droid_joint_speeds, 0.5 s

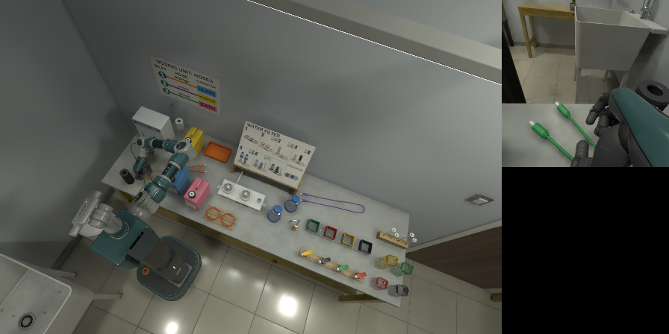R joints 50 91 -73 98 135 -82 -72, 291 -350 70, -48 17 -86, 24 97 6, 13, tips 17 27 106, 17 67 108, 6 43 75, -10 40 66, -22 39 60. Torso joints 658. Base. Camera -491 28 1631, 15 -44 -88, -87 -48 9

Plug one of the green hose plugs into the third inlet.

[-0.12, 0.19, -0.11, 0.28, 0.04, 0.24, -0.09, 0.87, 0.000, 0.000, 0.000, 0.000, 0.000, 0.000, 0.000, 0.000, 0.000, 0.000, 0.000, 0.000, 0.000, 0.000, 0.000, 0.000, 0.000, 0.000, 0.000]
